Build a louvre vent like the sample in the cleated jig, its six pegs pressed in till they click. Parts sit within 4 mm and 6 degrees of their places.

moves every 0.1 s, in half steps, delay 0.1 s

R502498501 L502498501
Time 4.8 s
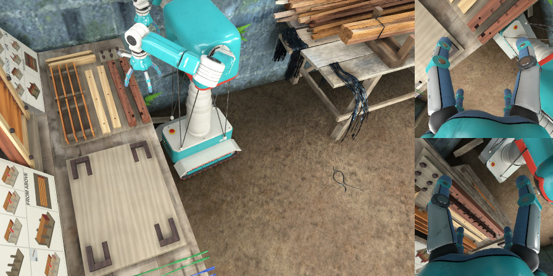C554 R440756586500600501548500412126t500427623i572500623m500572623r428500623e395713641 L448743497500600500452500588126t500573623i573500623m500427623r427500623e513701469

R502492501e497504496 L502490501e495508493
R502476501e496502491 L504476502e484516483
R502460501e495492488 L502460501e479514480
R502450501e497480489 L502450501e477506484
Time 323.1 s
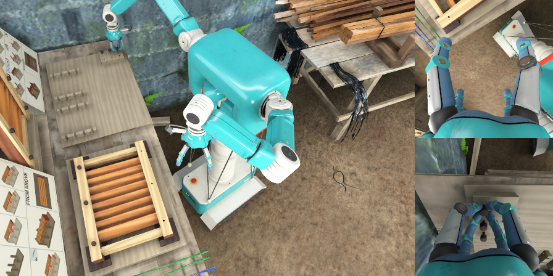C554 R394801615500600501462501408012t500487623i513500624m500513624r487500624e452703614 L504729399501600500438500578126t500573623i573500623m500427623r427500623e565705377

Ri487500493
hold
hold
hold
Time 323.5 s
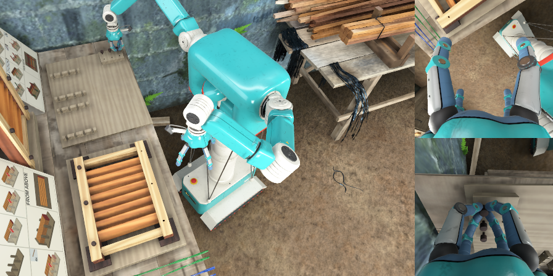C554 R394801616500600501462501408010t500488623i512500623m500512623r488500623e452704614 L504729399501600500438500578126t500573623i573500623m500427623r427500623e565705377

hold
Re505508509
hold
Re505510511
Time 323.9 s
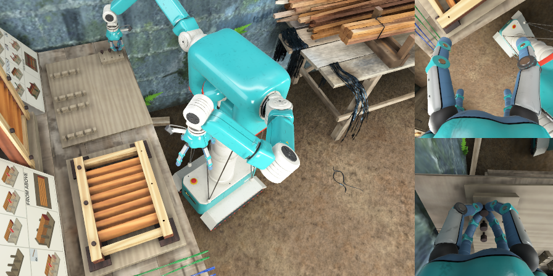C554 R394801616500600502462502408010t500488623i512500623m500512623r488500623e452704615 L504729399501600500438500578126t500573623i573500623m500427623r427500623e565705377

R502498504
Re505512511
hold
Re505512509
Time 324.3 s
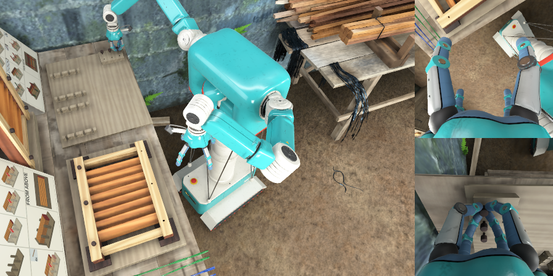C554 R394801616501600501462502408010t500488623i512500623m500512623r488500623e453706617 L504729399501600500438500578126t500573623i573500623m500427623r427500623e565705377

hold
Re505512509
hold
Re505510508
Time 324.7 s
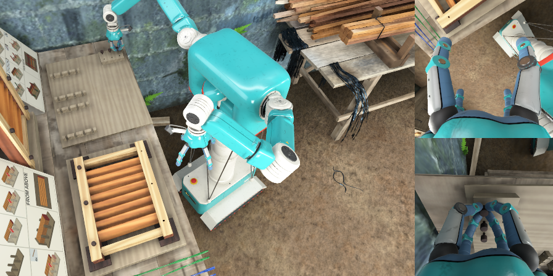C554 R394801616501600501462502408010t500488623i512500623m500512623r488500623e455708619 L504729399501600500438500578126t500573623i573500623m500427623r427500623e565705377

hold
Re507512509
hold
Re507514509
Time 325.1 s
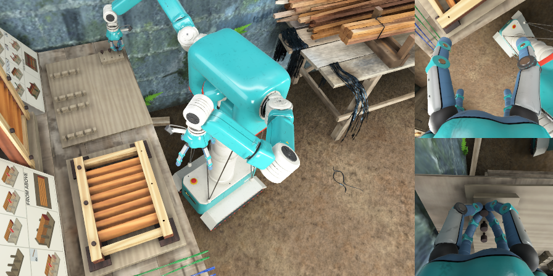C554 R394801616501600502462502408010t500488623i512500623m500512623r488500623e456710620 L504729399501600500438500578126t500573623i573500623m500427623r427500623e565705377

hold
Re507516509
hold
Re507518509
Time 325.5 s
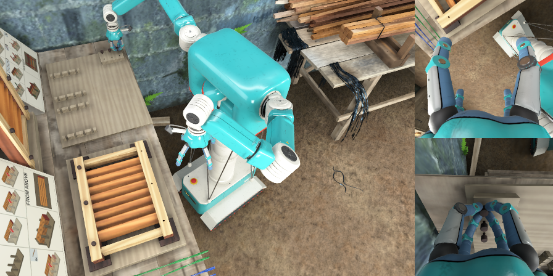C554 R394801616500600501462502408010t500488623i512500623m500512623r488500623e457712622 L504729399501600500438500578126t500573623i573500623m500427623r427500623e565705377

hold
hold
hold
hold
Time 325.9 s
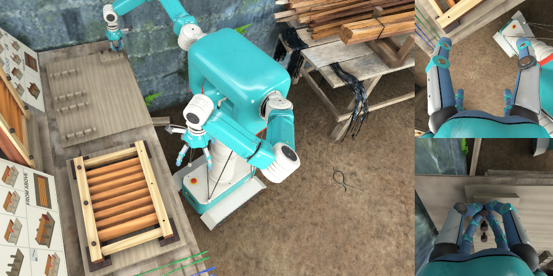C554 R394801616500600501462501408010t500488623i512500623m500512623r488500623e458715623 L504729399500600500438500578126t500573623i573500623m500427623r427500623e565705377

R502476500
R502450500
R504418498
R505402489e530504515
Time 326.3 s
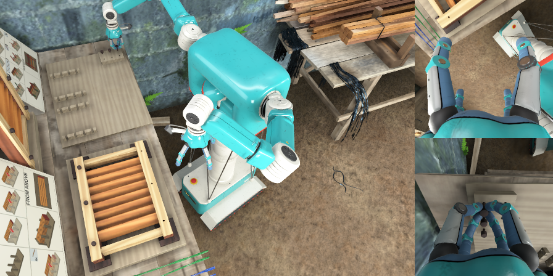C554 R394796616500600501462501408010t500488623i512500623m500512623r488500623e460715624 L504729399501600500438500578126t500573623i573500623m500427623r427500623e565705377

R514414460500502498500
R522436425500504498500
R529466400500504500500
R532488390500504500500
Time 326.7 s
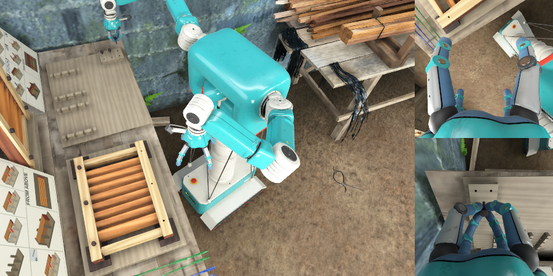C554 R397779607501600502461502408010t500488623i512500623m500512623r488500623e465715626 L504729399501600500438500578126t500573623i573500623m500427623r427500623e565705377

R532498390500504500500
R532498388498504500500
R534498386498504498500
R534498386500504498500
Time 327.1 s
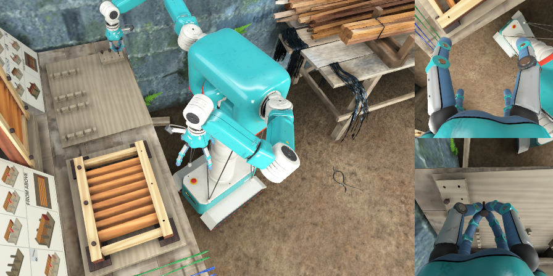C554 R403778583500600502458502409010t500488623i512500623m500512623r488500623e462713624 L504729399501600500438500578126t500573623i573500623m500427623r427500623e565705377

R532498388500504500500
R532498388498504500500
R534498386498504500500
R534496386498504500500
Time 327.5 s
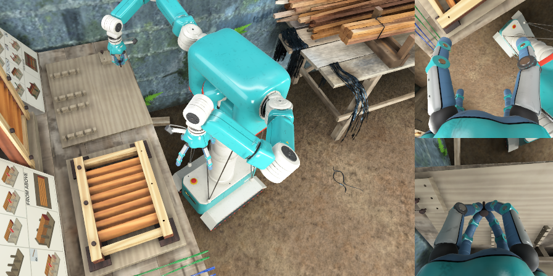C554 R410778559500600502455502410010t500488623i512500623m500512623r488500623e450711617 L504729399501600500438500578126t500573623i573500623m500427623r427500623e565705377

R534496388500504500500e434486429
R532498392500504498500e437482419
R528496404498504500500
R525498421498504500500
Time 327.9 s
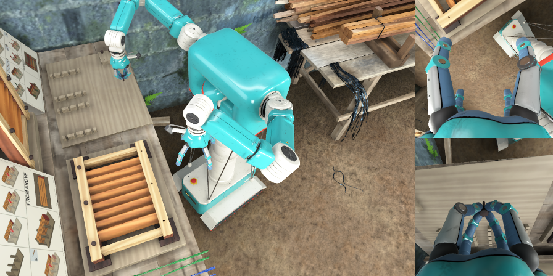C554 R417778534500600502453502412010t500488623i512500623m500512623r488500623e436708601 L504729399500600500438500578126t500573623i573500623m500427623r427500623e565705377

R518498446
R510498467
R504496485
R502496496
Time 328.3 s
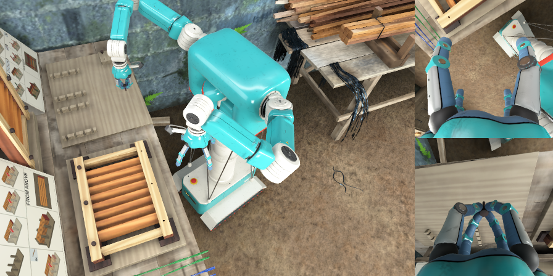C554 R421778521500600502451502413010t500488623i512500623m500512623r488500623e429707590 L504729399501600500438500578126t500573623i573500623m500427623r427500623e565705377

hold
hold
R502498502 B500500501
B502500511
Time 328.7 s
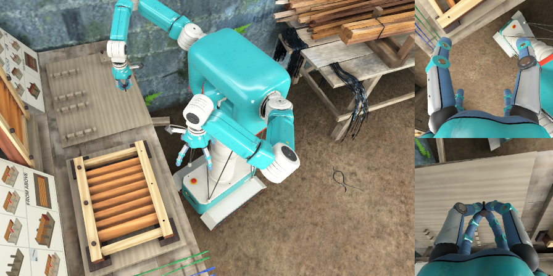C554 R421778521500600501451501413010t500488623i512500623m500512623r488500623e429706590 L504729399501600500438500578126t500573623i573500623m500427623r427500623e565705377

Ri487499493m500487493r513499493 B505500528
R500498498 B507501546
Ri487499493r513499493 L504498498 B508502556
R500498498i487499493r513499493 B509503557
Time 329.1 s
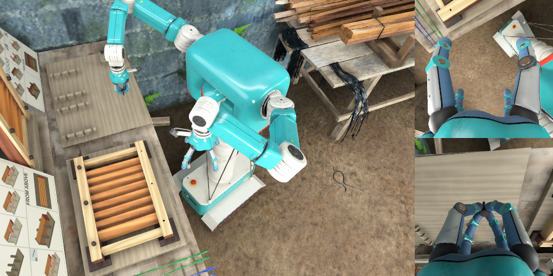C554 R419778511500600501458501409010t500488623i512500623m500512623r488500623e422707581 L509729396500600500433500574126t500573623i573500623m500427623r427500623e573705378

Ri487499493r513499493 L502498500 B508505545
Ri487499493r513499493 B506507527
Ri487499493r513499493 L498498502
R501496506i487499493r513499493
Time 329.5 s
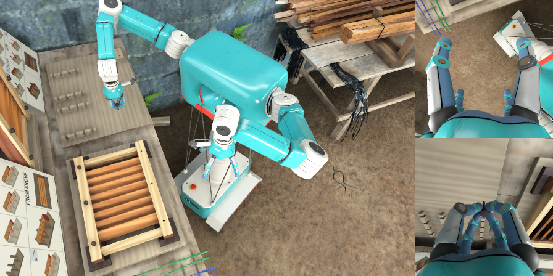C554 R416778491500600502471502404010t500488623i512500623m500512623r488500623e410707561 L523729390500600500423500563126t500573623i573500623m500427623r427500623e588705381

Ri487499493r513499493
Ri487499493r513499493 L502496502
Rt500510495i487499493r513499493
Ri487499493r513499493
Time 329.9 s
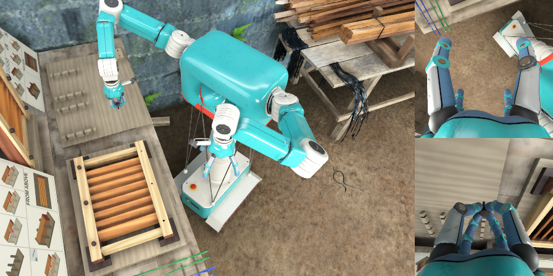C554 R417778493500600501470501404010t500488623i512500623m500512623r488500623e410707562 L522729391500600500423500564126t500573623i573500623m500427623r427500623e587705381

Ri487499493r513499493
Ri487499493r513498493
Ri487498493r513498493
Ri487498493r513498493
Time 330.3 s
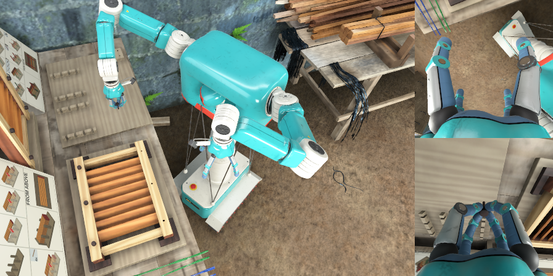C554 R417778493500600501470501404010t500488623i512500623m500512623r488500623e410707562 L522729391500600500423500564126t500573623i573500623m500427623r427500623e587705381

R504498496i487498493r513498493 B500500500
R514498479i487498493r513498493
R526496456500502500500i487498493r513498493
R535498427500504500500i487498493r513498493
